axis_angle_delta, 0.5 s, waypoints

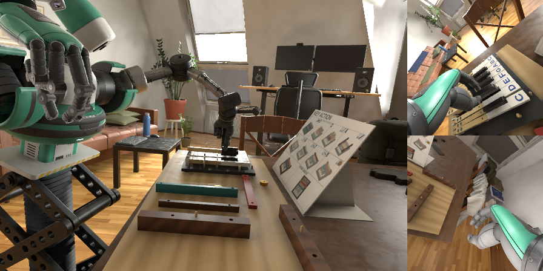R 421 -382 303, 1 0 -100, 100 -1 1, 21, tips 15 29 125, 24 65 126, 7 65 126, -10 40 66, -21 39 60. L 505 349 100, -6 4 -100, 26 -96 -5, 6, tips 15 -36 124, 24 -57 125, 6 -58 125, -10 -43 56, -22 -42 51. Base. Camera 712 -678 352, -28 94 -20, 96 29 5

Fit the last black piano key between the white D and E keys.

right position: 0.0 0.1 0.0; gripper: 2.1; thumb: 0.0 0.0 0.0; index: 0.0 0.0 0.0; ring: 0.0 0.0 -0.1; little: -0.1 0.0 0.0
left position: -0.2 0.1 -1.2; rotation: 0.13 -0.16 0.98 2.8; gripper: 0.0; thumb: 0.2 -1.6 -0.5; index: -0.2 0.8 -0.3; middle: 0.0 0.7 -0.3; ring: 0.0 0.0 0.0; little: 0.1 0.1 0.0
base: 0.0 0.0 0.0
